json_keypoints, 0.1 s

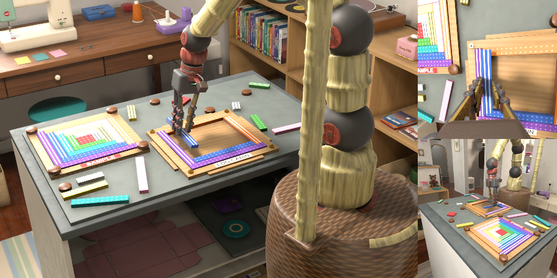R 551 83 81, 9 16 -98, -19 -97 -18, 24. Base. Camera -697 990 920, 68 -54 -50, -64 -77 -3
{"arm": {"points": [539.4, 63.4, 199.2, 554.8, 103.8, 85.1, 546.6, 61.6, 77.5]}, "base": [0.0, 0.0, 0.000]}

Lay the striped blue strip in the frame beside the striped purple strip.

{"arm": {"points": [528.4, 62.1, 187.2, 543.1, 102.6, 73.6, 535.9, 66.1, 66.0]}, "base": [-0.1, 0.1, 0.000]}
